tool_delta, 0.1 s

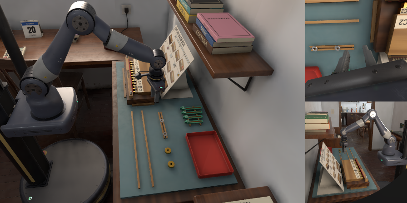R 39 708 794, -1 100 0, -40 0 92, 35. Base. Camera 830, 3 68 73, 100 -4 0

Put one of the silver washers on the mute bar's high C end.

R494457511500500526500 B500500500
